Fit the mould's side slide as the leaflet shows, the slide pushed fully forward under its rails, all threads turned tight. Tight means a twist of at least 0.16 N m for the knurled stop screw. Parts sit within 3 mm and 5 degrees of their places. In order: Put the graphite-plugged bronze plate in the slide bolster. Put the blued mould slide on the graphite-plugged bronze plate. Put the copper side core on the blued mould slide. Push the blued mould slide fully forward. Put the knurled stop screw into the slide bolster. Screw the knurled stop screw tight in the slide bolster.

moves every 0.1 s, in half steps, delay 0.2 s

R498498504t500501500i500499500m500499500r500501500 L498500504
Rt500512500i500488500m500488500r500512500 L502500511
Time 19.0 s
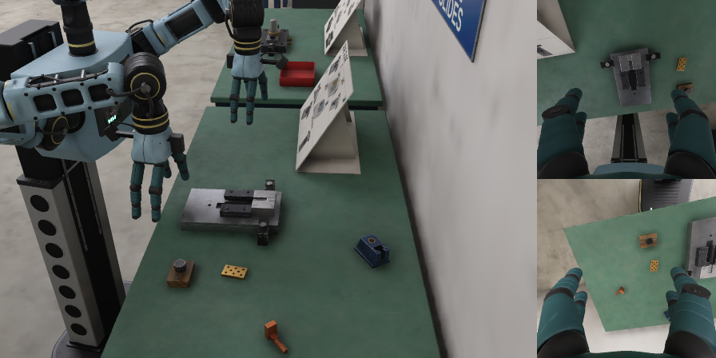C534 R447637445500600500526500597112t519434631i519566631m481566631r481434631e372592435 L485635531500600500474500403112t519566631i519434631m481434631r481566631e465593604

L506498523
Rt500511500i500489500m500489500r500511500 L516498545
Rt500511499i500490499m500490499r500510499 L525498570
Rt500511500i500489500m500489500r500511500 L532500591
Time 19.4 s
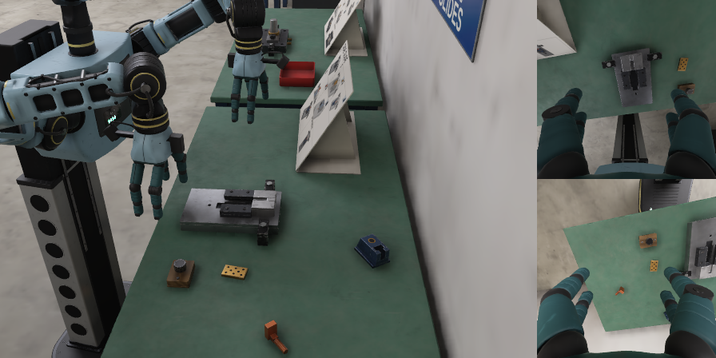C534 R447637445500600500526500597095t519445631i519556632m481556632r481444632e372592435 L486635533500600500474500403112t519566631i519434631m481434631r481566631e465593606

Rt500511500i500489500m500489500r500511500 L538500607
Rt500512500i500489500m500489500r500511500 L542500614
Rt500512500i500489500m500489500r500511500 L543498615
Rt500511500i500489500m500489500r500511500 L540498610e484514573
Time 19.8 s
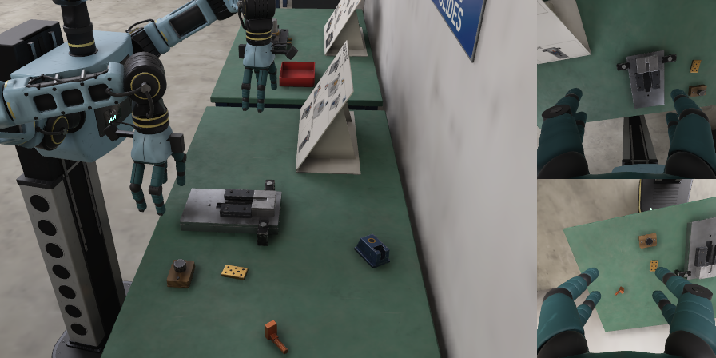C534 R447637446500600500526500597070t519458631i519544631m481544631r481456631e372592435 L492635549500600500474500403112t519566631i519434631m481434631r481566631e466595618

Rt500505500i500490500m500490500r500510500 L536500601e483510562
Rt500504500i500495500m500495500r500505500 L529500579
Rt500501500i500499500m500499500r500501500 L519500554
Rt500509498i500489497m500489497r500511497 L509498532
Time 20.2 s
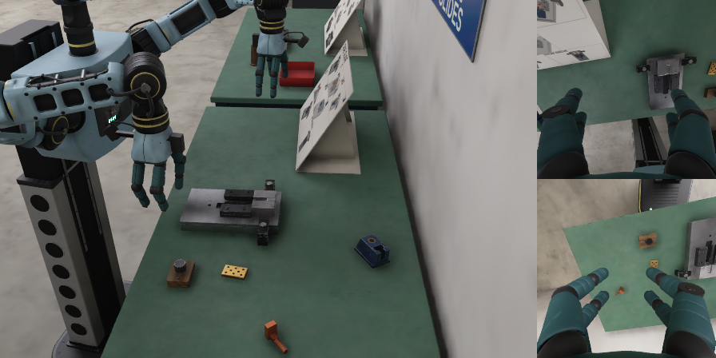C534 R447637446500600500526500597047t519469631i519532632m481532632r481468632e372592435 L499635568500600499474499403112t519566631i519434631m481434631r481566631e463598632

Rt500502499i500497499m500497499r500503499
Rt500499500i500499500m500499500r500501500
hold
hold
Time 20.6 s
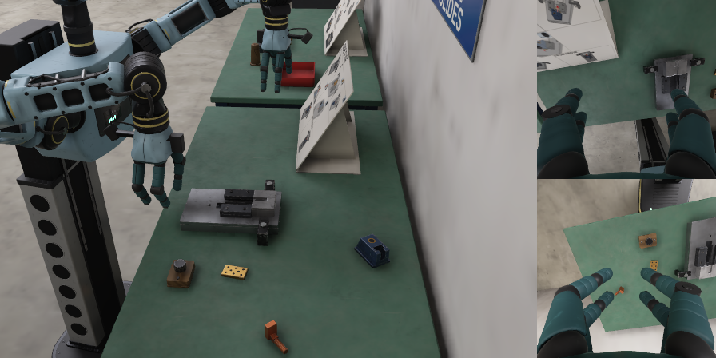C534 R447637446500600500526500597036t519474630i519526630m481526630r481474630e372592435 L501635574500600500474500403112t519566631i519434631m481434631r481566631e462599637

L498500501
hold
hold
R497498502
L497498502
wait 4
R497502499
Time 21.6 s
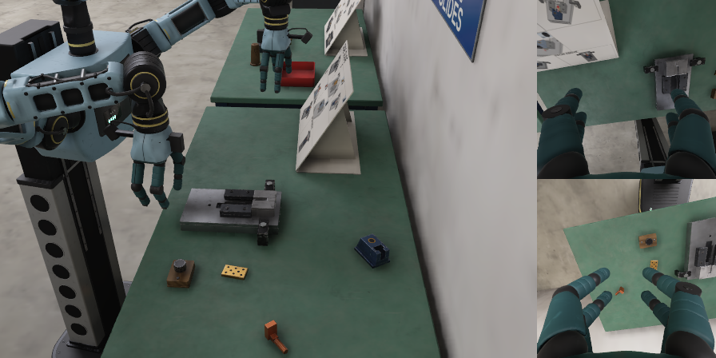C534 R447636446500600500526500597042t519471631i519529631m481529631r481471631e372592435 L501635574500600500474500403112t519566631i519434631m481434631r481566631e462599637

R498512494497500499500
R499526484496500498500e499504498
R498542475494500499500e496506498
R498556468493500497500e492508496
R495572460492500498500e491512494
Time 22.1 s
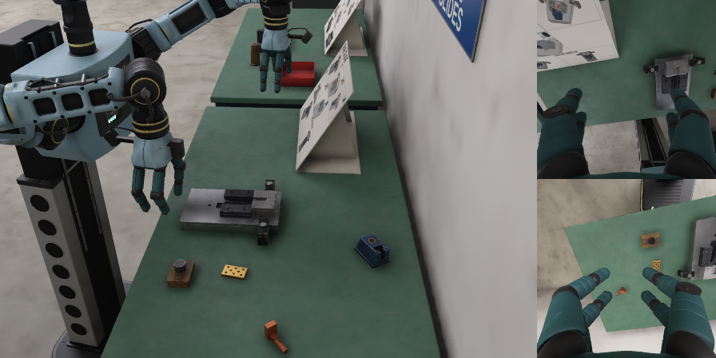C534 R447640444500600499526501597042t519471631i519529631m481529631r481471631e371593435 L501635574500600500474500403112t519566631i519434631m481434631r481566631e462599637

R492586455491500497500e488514493
R485602452488496496500e486518493
R481614453488492493500e480522492
R479628461489490491500e482526491
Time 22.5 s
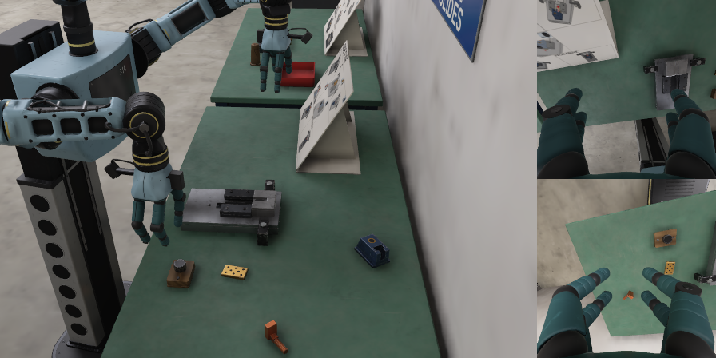C534 R446653436502600494526505597042t519471631i519529631m481529631r481471631e369595433 L501635574500600500474500403112t519566631i519434631m481434631r481566631e462599637

R486636476489486481500e479530490
R506636498491482465500e478536488
R536614529497476445500
R572574558503470426500
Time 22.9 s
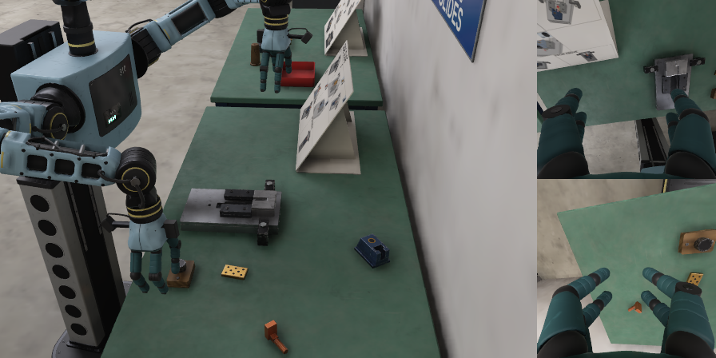C534 R444677429510599488520510598042t519471631i519529631m481529631r481471631e366600432 L501635574500600500474500403112t519566631i519434631m481434631r481566631e462599637

R605518581507462406500e473554489
R629458599509448391500e476564489
R634404615504434384500
R618368626497422387500
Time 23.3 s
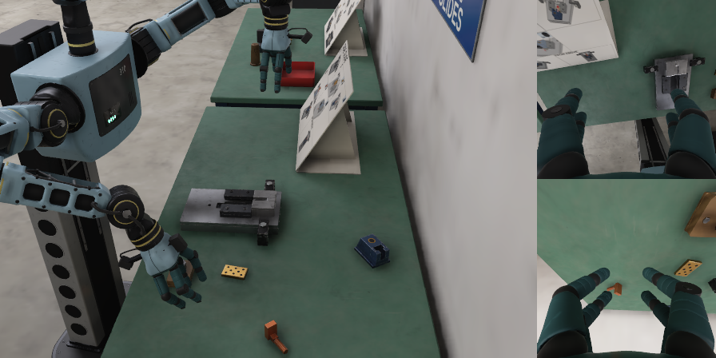C534 R460688438555583496503503600042t519471631i519529631m481529631r481471631e362608430 L501635574500600500474500403112t519566631i519434631m481434631r481566631e462599637

R586356640485412392500
R550364654477404400500
R513388667469398410500e542578491 Le502502499
R476426673459392424500e555572492
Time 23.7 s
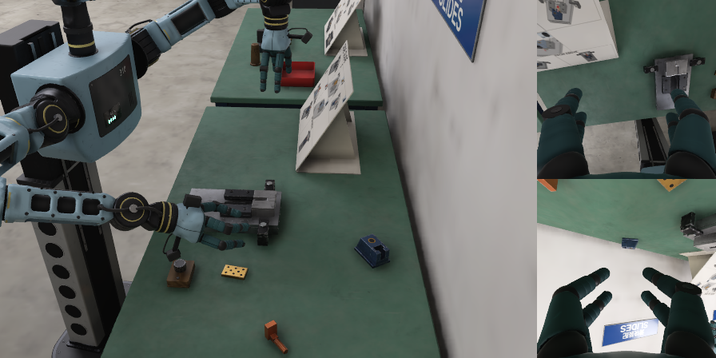C534 R480665462589533532461518590042t519471631i519529631m481529631r481471631e360620428 L501635574500600500474500403112t519566631i519434631m481434631r481566631e462599636

R447468670448388436500e566556494
R428514652437390448500e575540498
R419552619427394460500e579524500
R422582578418402471500
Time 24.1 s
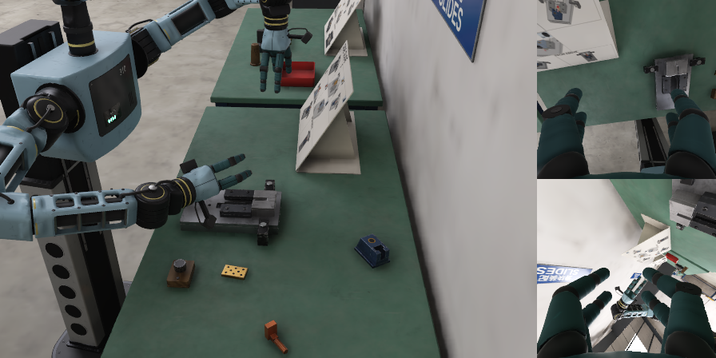C534 R475653493561512578434562543042t519471631i519529631m481529631r481471631e368632426 L501635574500600500474500403112t519566631i519434631m481434631r481566631e462599636

R435598536409412479500
R453602495405424487500e580494509
R473596460401436489500e577484511
R492580433402448491500e571476513
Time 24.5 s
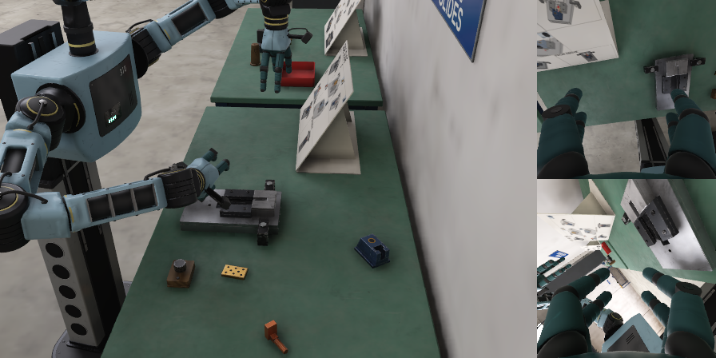C534 R461668506515548587443576468042t519471631i519529631m481529631r481471631e382636427 L501635574500600500474500403112t519566631i519434631m481434631r481566631e462599637

R508560415406460493500e564470513
R520538407413472493500
R525518408421480493500
R527502417430486492500
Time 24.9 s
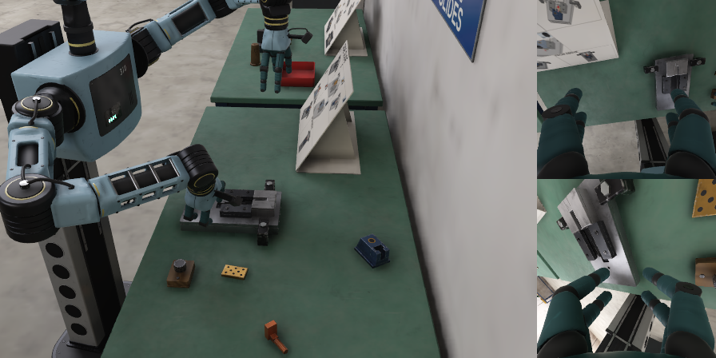C534 R460684494497587549465545418042t519471631i519529631m481529631r481471631e394632429 L501635574500600500474500403112t519566631i519434631m481434631r481566631e462599637

R525492430441492491500
R521488445455496494500e524478508
R515490461469498494500e517482508
R507492478482498498500
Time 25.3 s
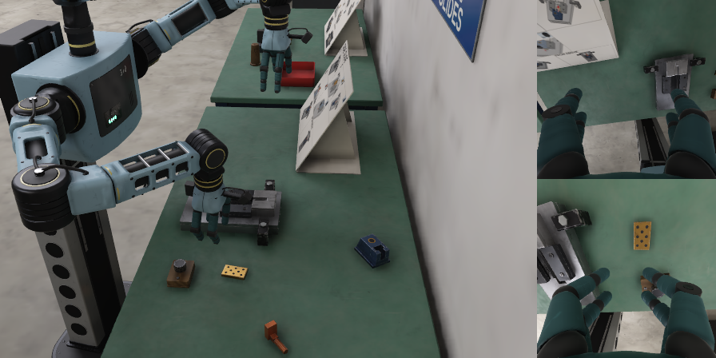C534 R464685478498599511473510404042t519471631i519529631m481529631r481471631e400628431 L501635574500600500474500403112t519566631i519434631m481434631r481566631e462599637

hold
hold
hold
R500510500
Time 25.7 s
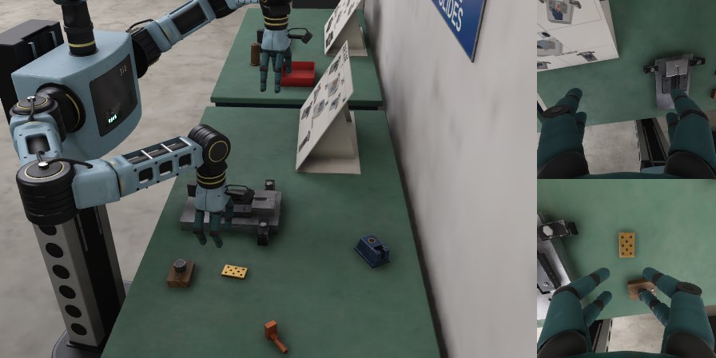C534 R466684474499600500474500403042t519471631i519529631m481529631r481471631e403626431 L501635574500600500474500403112t519566631i519434631m481434631r481566631e462599637

R500522500501500497500
R500544500
R498558501 L498500501
R498556501
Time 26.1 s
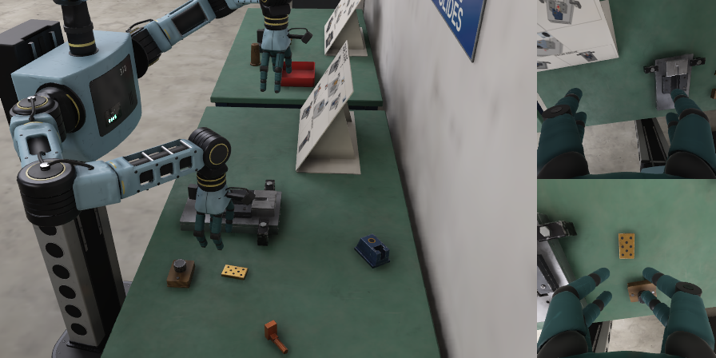C534 R466686474500600500474500403042t519471631i519529631m481529631r481471631e403626432 L501635574500600500474500403112t519566631i519434631m481434631r481566631e462599637

R498542501
R498522501
hold
hold
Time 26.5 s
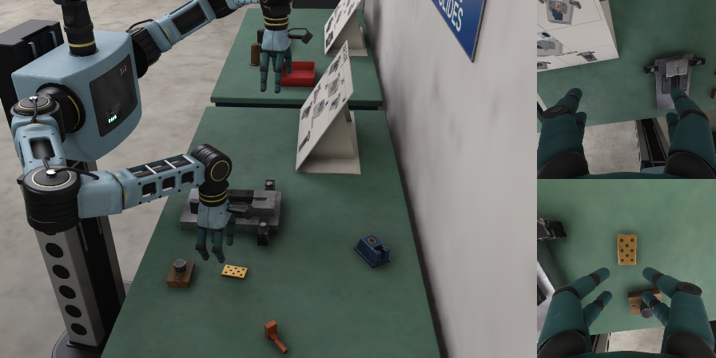C534 R466696474500600500475500403042t519471631i519529631m481529631r481471631e403630432 L501635574500600500474500403112t519566631i519434631m481434631r481566631e462599637

hold
R497514499
R497530499
R497550499
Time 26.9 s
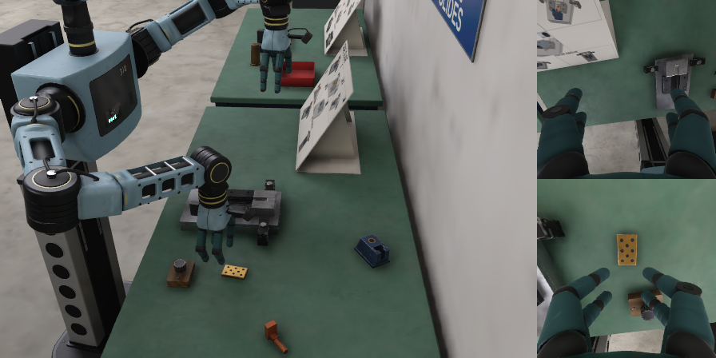C534 R466696474501600500474500403042t519471631i519529631m481529631r481471631e403630432 L501635574500600500474500403112t519566631i519434631m481434631r481566631e462599637

R497560499
R497552499500498500500
R496536501
R497518502
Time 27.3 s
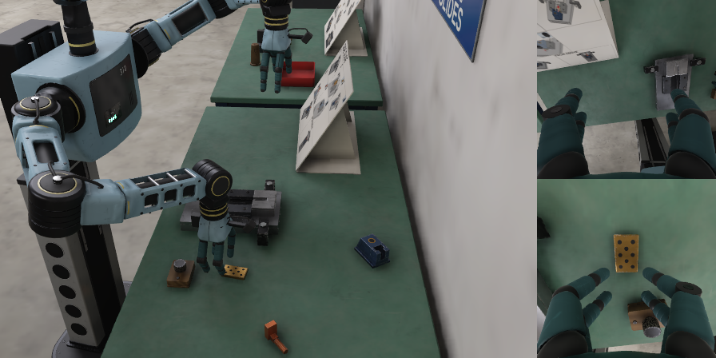C534 R466705474500600500474500403042t519471631i519529631m481529631r481471631e404633432 L501635574500600500474500403112t519566631i519434631m481434631r481566631e462599637

R498506501499500498500
hold
hold
hold
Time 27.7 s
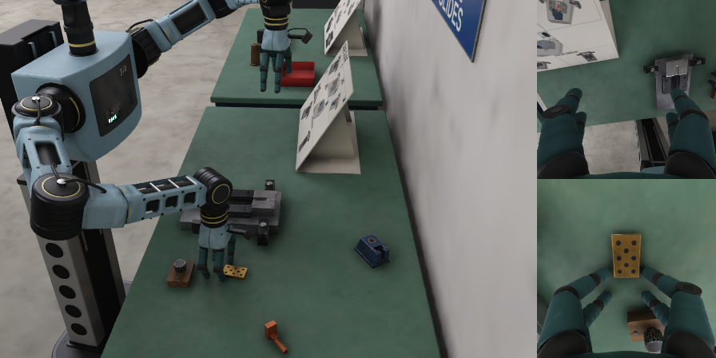C534 R466709474500600500475500403042t519471631i519529631m481529631r481471631e404635433 L501635574500600500474500403112t519566631i519434631m481434631r481566631e462599637

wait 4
Rt500505500i500495500m500495500r500505500
hold
Rt500505500i500495500m500495500r500505500
Rt500505500i500495500m500495500r500505500
Rt500505500i500495500m500495500r500505500
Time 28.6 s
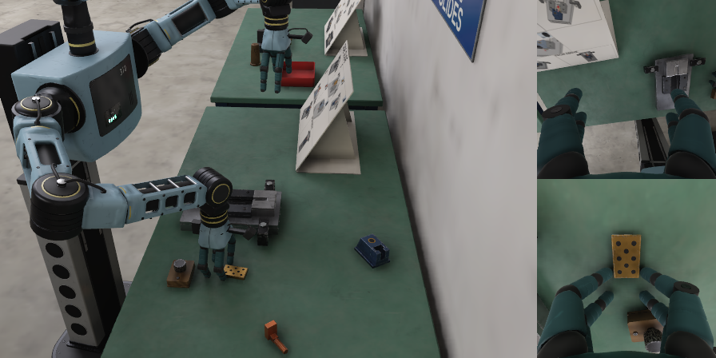C534 R466709474500600500475500403035t519475631i519525631m481525631r481474631e404635433 L501635574500600500474500403112t519566631i519434631m481434631r481566631e462599637

Rt500499500i500499500m500495500r500505500
Rt500499500m500495500r500505500
Rm500495500r500505500
Rm500495500r500505500
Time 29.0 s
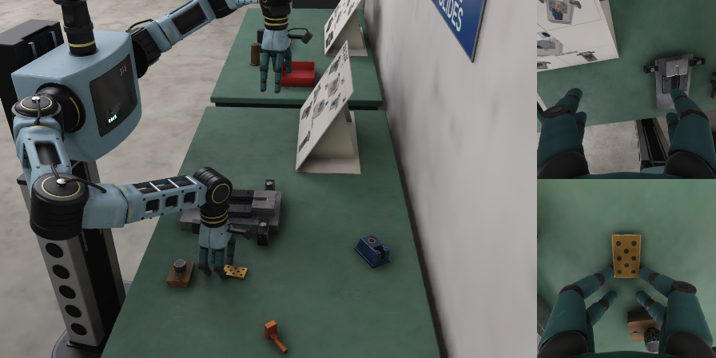C534 R466709474501600500475500403032t519476631i519524632m481520631r481480631e404635433 L501635574500600500474500403112t519566631i519434631m481434631r481566631e462599637

Rm500495500r500505500
Rm500495500r500505500
Rm500495500r500505500
Rm500495500r500505500
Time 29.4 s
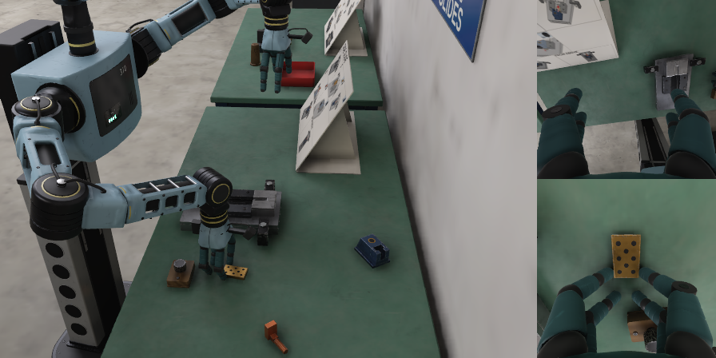C534 R466709474501600500475500403032t519476631i519524631m481514631r481485631e404635433 L501635574500600500474500403112t519566631i519434631m481434631r481566631e462599637

Rm500495500r500505500
Rm500495500r500505500
Rm500495500r500505500
Rt500502499i500498499m500499499r500501499
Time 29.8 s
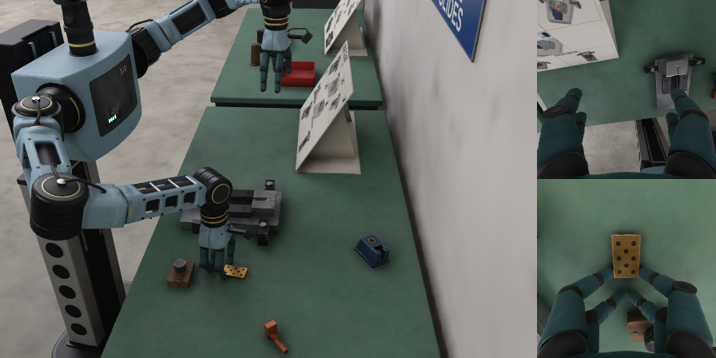C534 R466709474500600500475500403032t519476631i519524631m481509631r481491631e404635433 L501635574500600500474500403112t519566631i519434631m481434631r481566631e462599637

Rt500513496i500480493m500483491r500517491
Rt500525489i500463481m500469477r500532477
Rt500531484i500455471m500461466r500539466
Rt500525488i500461477m500465472r500535472
Rt500522489m500464471r500536471
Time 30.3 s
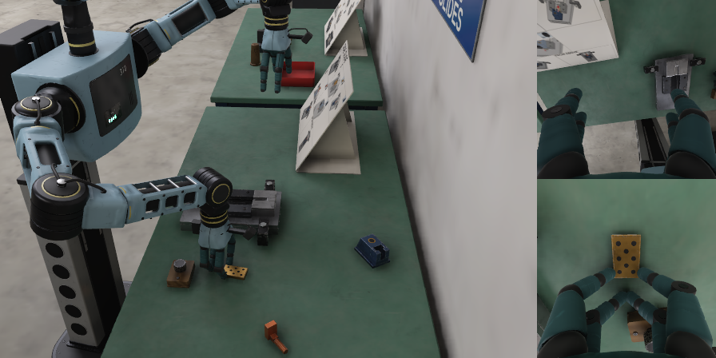C534 R466709474501600500475500403024t519480630i519520630m481505630r481495630e404635433 L501635574500600500474500403112t519566631i519434631m481434631r481566631e462599637

Rt500523489i500465478m500464470r500536470
Rt500523488i500464476m500463469r500537469
Rt500524488i500463476m500462468r500538468
Rt500524487i500462475m500462467r500538467
R497496499
R498482501
R497460507
R492436517501498502500
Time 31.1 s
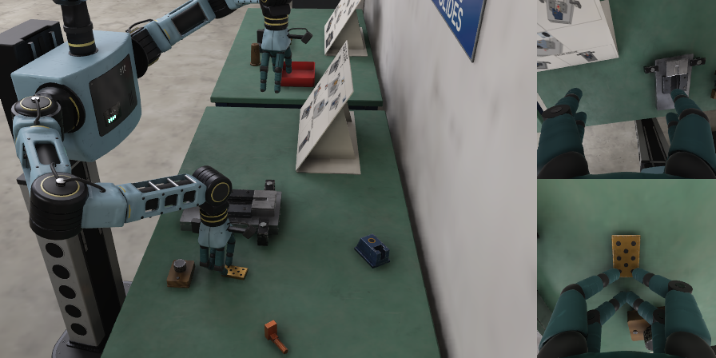C534 R466708474501600500475500403015t519484628i519515629m481504630r481495630e404634433 L501635574500600500474500403112t519566631i519434631m481434631r481566631e462599637

R484424544501496504500e515470504
R476422572502494506500
R471434597501492509500
R465450610501490509500
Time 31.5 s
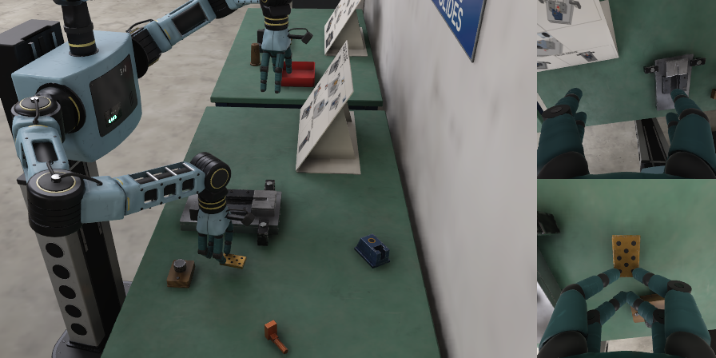C534 R465699477500600500476500403015t519484628i519516630m481504630r481495630e404631432 L501635574500600500474500403112t519566631i519434631m481434631r481566631e462599637

R462464619502490511500
R461474622502490511500
R460484623502490511500
R460492623502488511500
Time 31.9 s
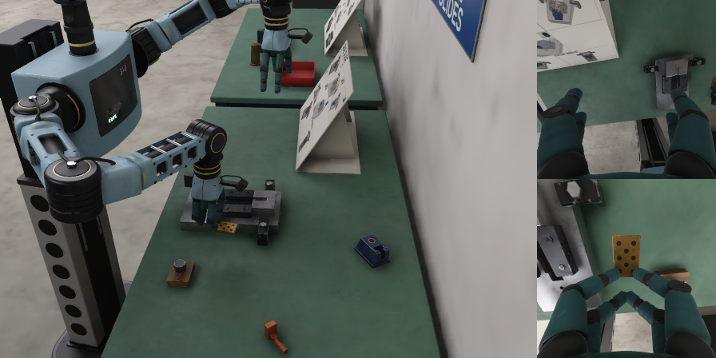C534 R459689495495600501481500402016t519484628i519516630m481504630r481495630e413628437 L501635574500600500474500403112t519566631i519434631m481434631r481566631e462599637

R460504620502490511500e570502569
R464514611503490508500e563510573
R472528584502492506500e545518557
R481536554e528524542
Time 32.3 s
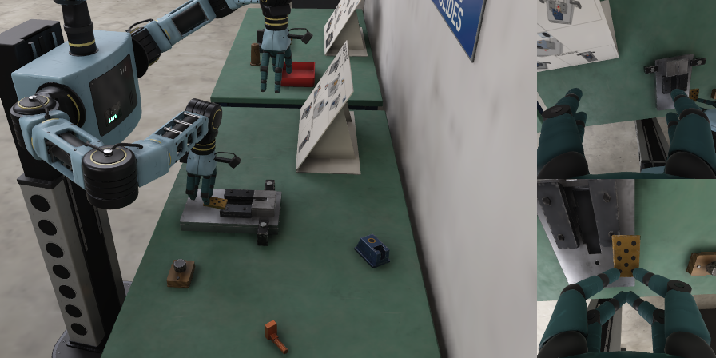C534 R452688517488599501488499401016t519484628i519516630m481504630r481495630e426629448 L501635574500600500474500403112t519566631i519434631m481434631r481566631e462599637

R489534527e512516518
R495526511
R497514502
hold
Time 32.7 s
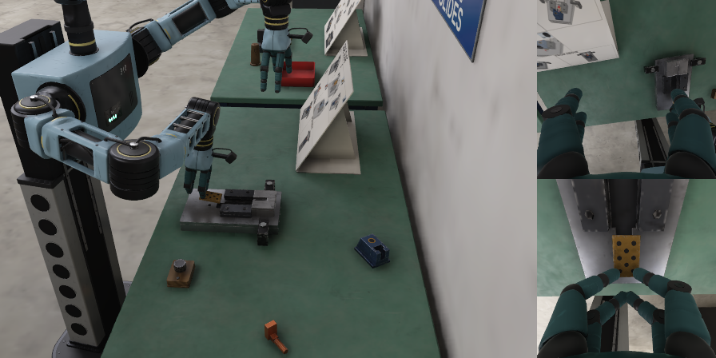C534 R449693529485599500492499400016t519484628i519516630m481504630r481495630e432632457 L501635574500600500474500403112t519566631i519434631m481434631r481566631e462599637

hold
hold
R506500498499500506500
R518500498499500510500i500461472
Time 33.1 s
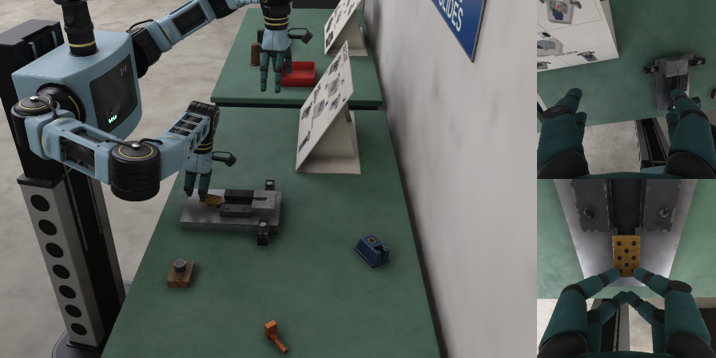C534 R449695529485599501492499400016t519484628i519516630m481504630r481495630e432632457 L501635574500600500474500403112t519566631i519434631m481434631r481566631e462599637

R528502498499500510500
R532506498
R534508497
R533508495
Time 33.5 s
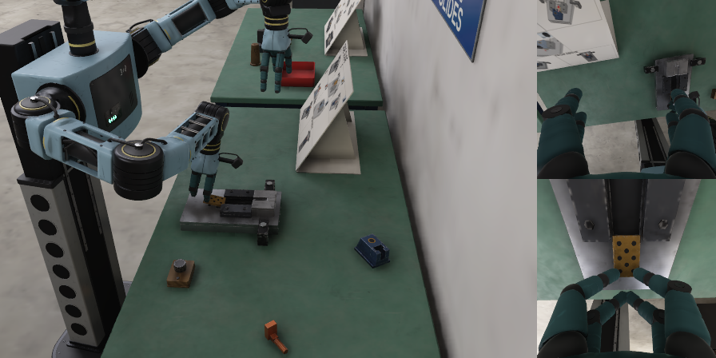C534 R452696529480598500492499400016t519484628i519516630m481504630r481495630e433633459 L501635574500600500474500403112t519566631i519434631m481434631r481566631e462599637

R527506497
R519506497
R511504498
R505502497
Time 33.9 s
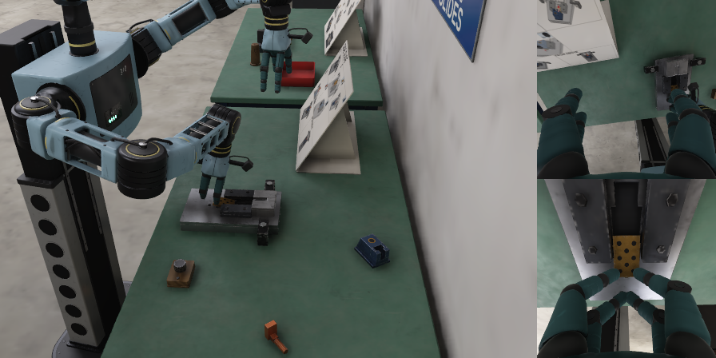C534 R458697529479598500492499400016t519484628i519516630m481504630r481495630e434634461 L501635574500600500474500403112t519566631i519434631m481434631r481566631e462599637

R502502499
hold
R498502501
hold
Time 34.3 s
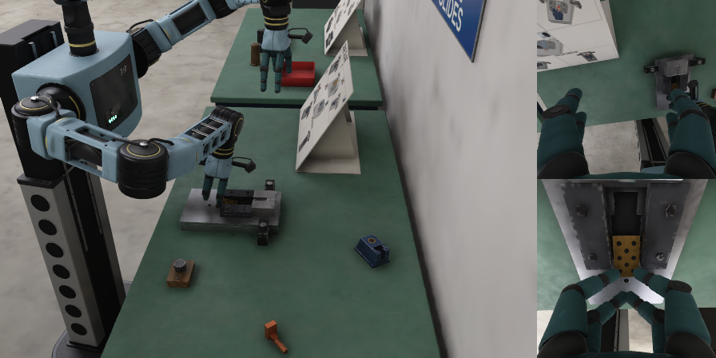C534 R459698528479598500492499400016t519484628i519516630m481504630r481495630e435634461 L501635574500600500474500403112t519566631i519434631m481434631r481566631e462599637

R498502501
R498502501
hold
R499502498
hold
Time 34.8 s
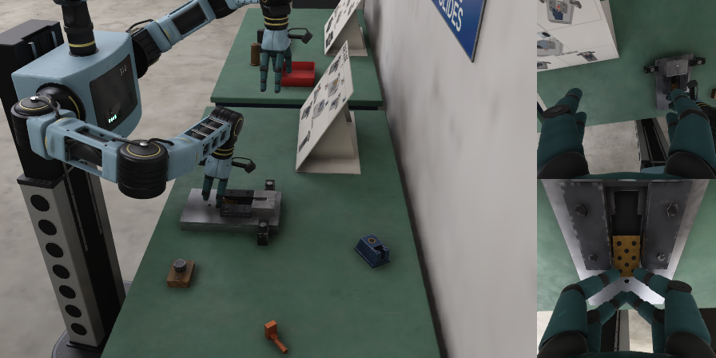C534 R459698529480598500492498400016t519484628i519516630m481504630r481495630e435634462 L501635574500600500474500403112t519566631i519434631m481434631r481566631e462599637

hold
Rt500522489i500464476m500466472r500534472
Rt500508497i500481491m500487490r500514490
Rt500491502i500505500m500515501r500485501
Rt500485503i500515501m500526502r500474502
Rt500483502i500518501
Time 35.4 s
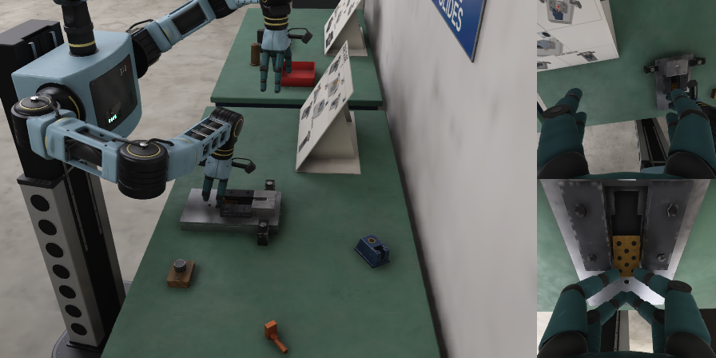C534 R459699529480598500492499400016t519484628i519516630m481505629r481495630e435634461 L501635574500600500474500403112t519566631i519434631m481434631r481566631e462599637

R498502501t500485501i500519501m500517501r500483501
R491502501499500496500t500490501i500514501
R481504501501500490500i500510501
R470504506501500483500t500498500i500502500m500499499r500501499
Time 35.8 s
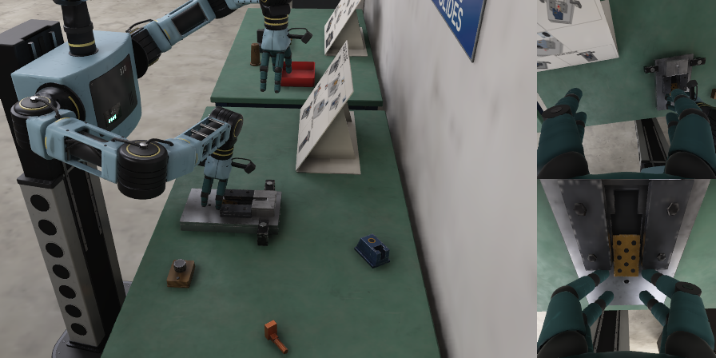C534 R459699529480598500492499400045t518468631i519529631m481528631r481472631e435634461 L501635574500600500474500403112t519566631i519434631m481434631r481566631e462599637

R463504510500500478500t500512498i500482497m500486497r500515497
R467504519500500478500t500504500i500496500m500501500r500499500
R475504527499500481500t500502500i500497500m500499500r500501500
R486504533500500486500t500499500m500507501r500492501
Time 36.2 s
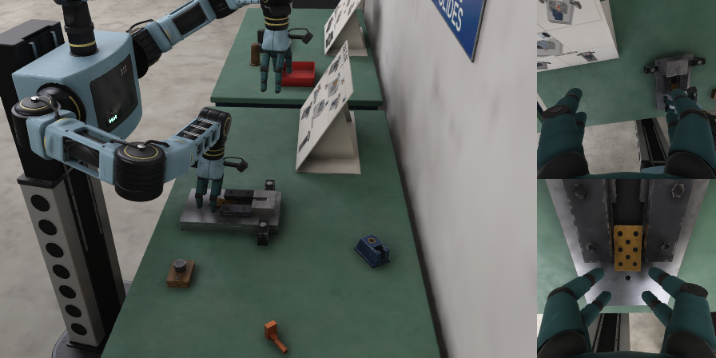C534 R455700530489599500492499400052t518465631i519534631m481528630r481472630e433634459 L501635574500600500474500403112t519566631i519434631m481434631r481566631e462599637

R498504533501500490500
R513502523t500501500
R524502511501500497500
R533500502
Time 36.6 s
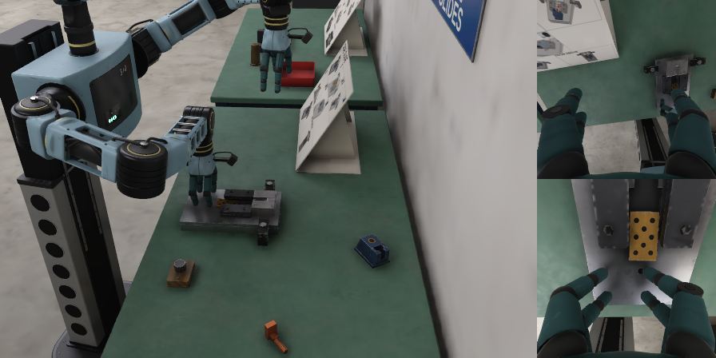C534 R453701535499600500491500400046t518469631i519530631m481529631r481470631e435634462 L501635574500600500474500403112t519566631i519434631m481434631r481566631e462599637

R534500497
R529498497
R524498496
Ri500501500
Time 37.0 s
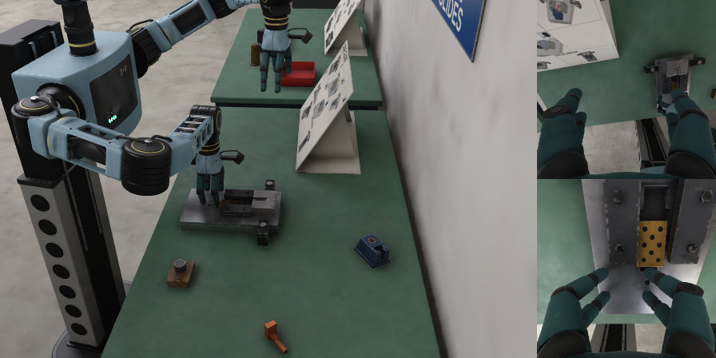C534 R458701536500600500491500400046t518469631i519530631m481530631r481469631e436634464 L501635574500600500474500403112t519566631i519434631m481434631r481566631e462599637

hold
hold
hold
hold
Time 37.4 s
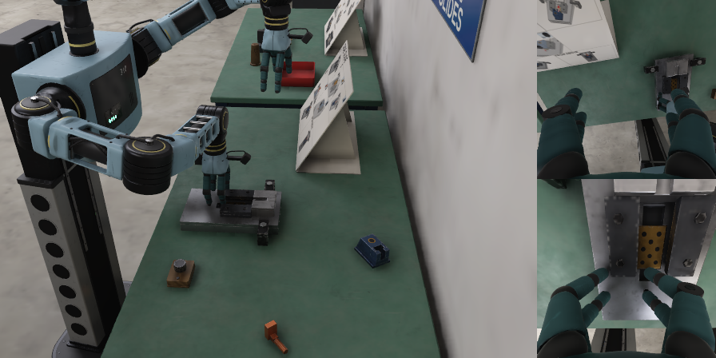C534 R461701536500600500491500400046t518469631i519531631m481530631r481469631e436634465 L501635574500600500474500403112t519566631i519434631m481434631r481566631e462599637

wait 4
R494486499t500499500i500501500m500502500r500499500
R492468496500502500500
R497444481500510500500
R505430461500518500500
R522432432500532500500
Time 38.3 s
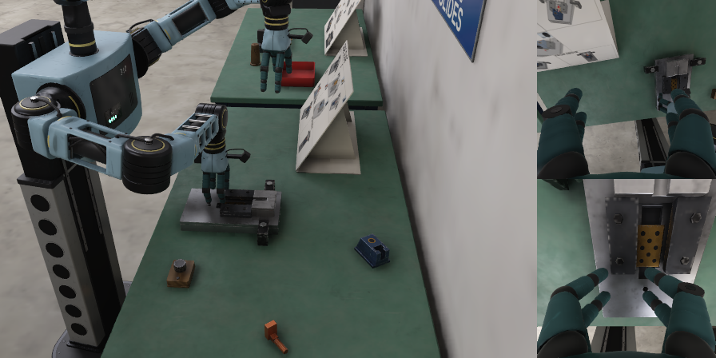C534 R461699536500600500491500400047t518468631i519532631m481531631r481468631e436633464 L501635574500600500474500403112t519566631i519434631m481434631r481566631e462599637

R535446409498542501500
R547464394498548501500
R554474390500550500500
R555484388500552500500
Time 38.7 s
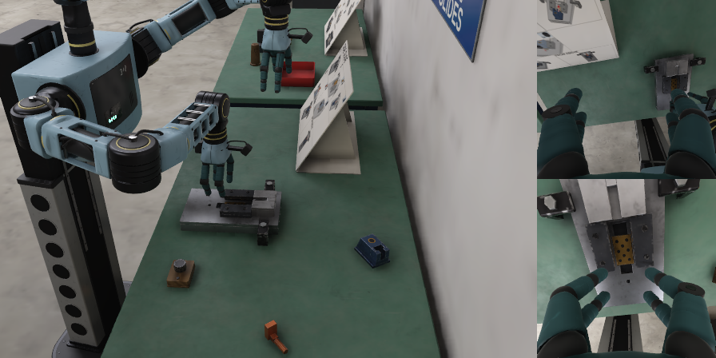C534 R464687526500600500474500403048t518468631i519532631m481532631r481468631e432628456 L501635574500600500474500403112t519566631i519434631m481434631r481566631e462599637

R554488387498552501500
R554494387497552499500
R555496388497552499500
R555500388499552498500
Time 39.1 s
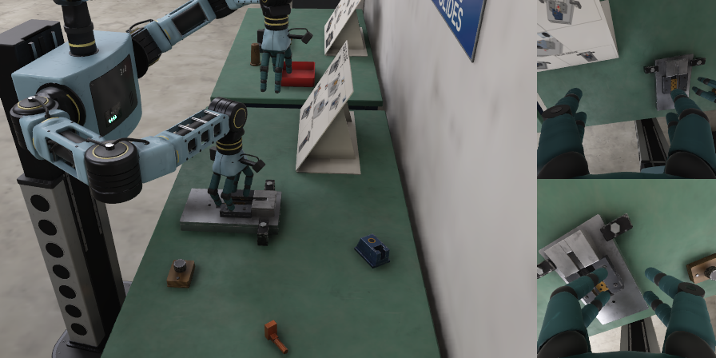C534 R475684506500600501445500416048t518468631i519532631m481532631r481468631e425626447 L501635574500600500474500403112t519566631i519434631m481434631r481566631e462599637

R557502387499552498500
R557508387499552498500
R555512391499552498500
R550522399499548498500
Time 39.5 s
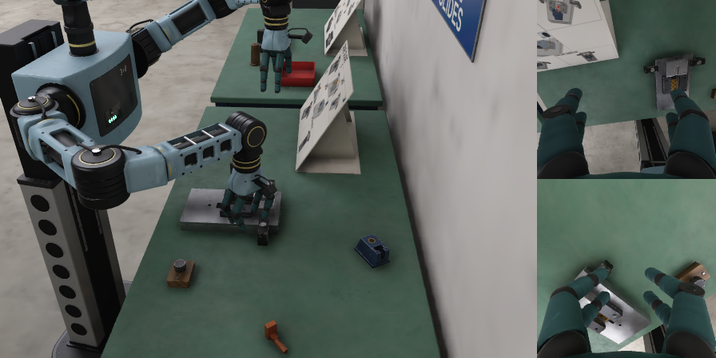C534 R485684485500600501421500438048t518468631i519532631m481532631r481468631e421627443 L501635574500600500474500403112t519566631i519434631m481434631r481566631e462599637

R543530413497540499500
R529536442497528499500
R515534468
R505524489
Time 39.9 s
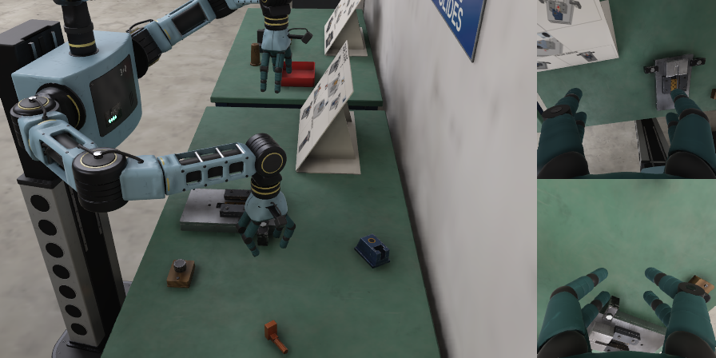C534 R495687467499600501407500464048t518468631i519532631m481532631r481468631e421628444 L501635574500600500474500403112t519566631i519434631m481434631r481566631e462599637

hold
R498502501499500498500
hold
hold
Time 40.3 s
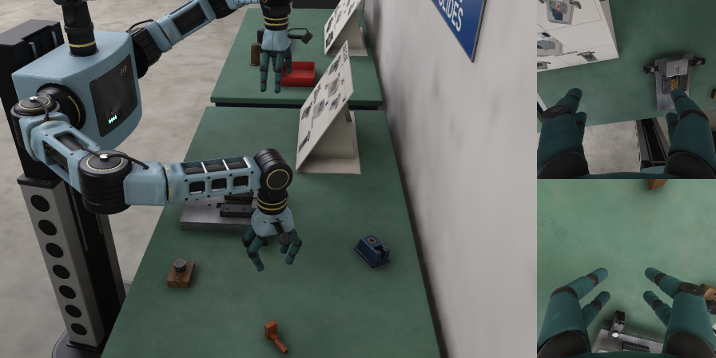C534 R497692462499600500404500470048t518468631i519532631m481532631r481468631e422630445 L501635574500600500474500403112t519566631i519434631m481434631r481566631e462599637

hold
hold
R498498504
hold
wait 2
